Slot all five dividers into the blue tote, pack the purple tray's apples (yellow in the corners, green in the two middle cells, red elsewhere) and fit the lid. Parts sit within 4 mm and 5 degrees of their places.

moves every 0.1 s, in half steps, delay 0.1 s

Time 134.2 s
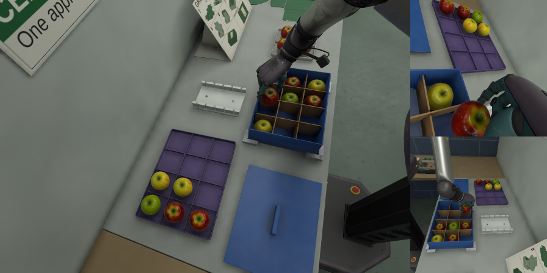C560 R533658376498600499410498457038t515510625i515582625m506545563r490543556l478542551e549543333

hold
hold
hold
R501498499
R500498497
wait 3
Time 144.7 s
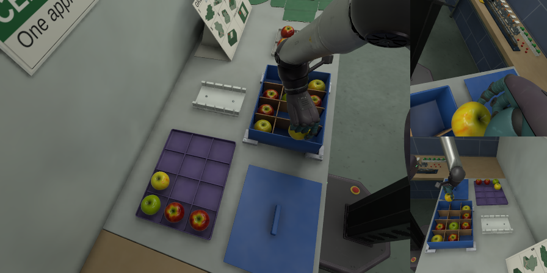C560 R557658341500600498537499407037t514511624i515580625m506545562r490543556l478542551e545540311

R560500519500484497500
hold
hold
hold
hold
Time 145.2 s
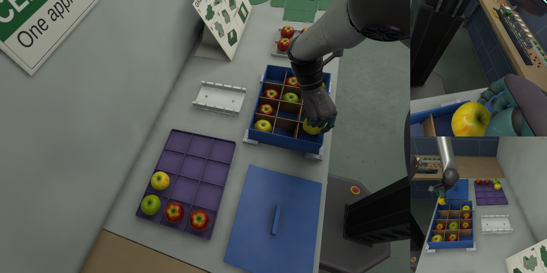C560 R564658344501600498543498410037t514511624i515580625m506545562r490543556l478542551e545540312

hold
hold
R501500501
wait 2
R501532501
R503566500
R503594500
R501596501
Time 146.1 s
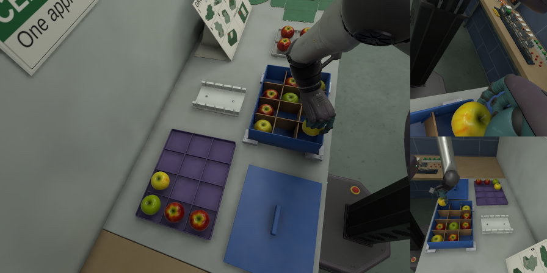C560 R564664344501600498543498410037t514511624i515580625m506545562r490543556l478542551e542546315

R503578500
R503556500t502511499i501490499
R503530500t500504500i500497500
Rt500499500i500501500
Rt499497500i500503500
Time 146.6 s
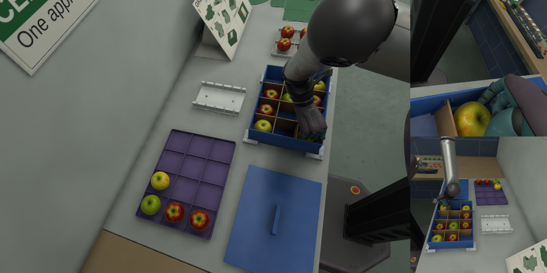C560 R564678344501600498543498410038t515510625i515581625m506545562r490543556l478542551e539555319

hold
Rt500499500
hold
hold
R503474500
R500448497501502501500t500495500i501509500m500499502r500499501l500499501
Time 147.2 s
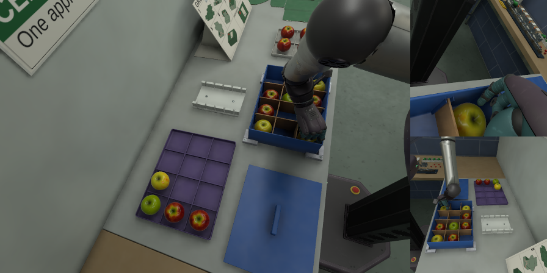C560 R564678344501600498543498410040t515508625i515582625m506545562r490543556l478542551e539555319

R481420485501514501500t500496500i501510500m500499506r500499502
R459412471500526500500i500506500m500500507r500498506l501498505
R427432449500536500500t500500499i499502500m500500506r500499504l501499504
R400458431500540500500t500501500m500500506r500499506l501498504
R384482421500540500500i500499500m500499505r500499505l500500504
